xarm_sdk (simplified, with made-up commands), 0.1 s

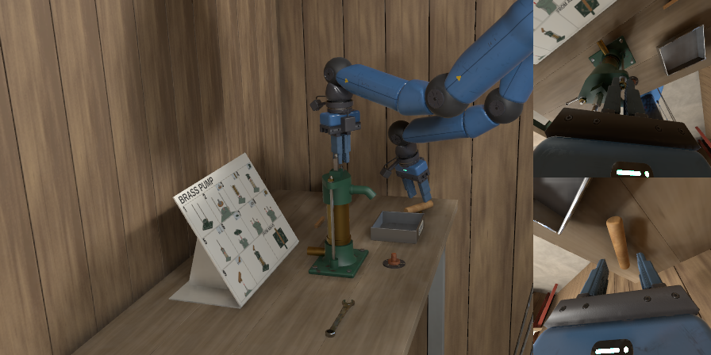R 462 -417 847, -20 -28 -94, 82 -57 0, 52. L 603 -45 1056, 0 0 -100, -65 -76 0, 12. Base. Camera 141 1584 1497, 37 -89 -27, -93 -37 -6
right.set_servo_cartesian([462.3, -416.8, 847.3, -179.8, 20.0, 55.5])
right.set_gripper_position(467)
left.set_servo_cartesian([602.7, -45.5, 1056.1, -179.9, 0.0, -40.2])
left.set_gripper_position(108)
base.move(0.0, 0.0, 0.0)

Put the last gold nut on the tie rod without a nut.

right.set_servo_cartesian([462.4, -416.8, 847.2, -179.8, 20.0, 55.5])
left.set_servo_cartesian([603.0, -45.6, 1053.7, -179.8, 0.0, -40.2])
left.set_gripper_position(0)
base.move(0.0, 0.1, 0.0)
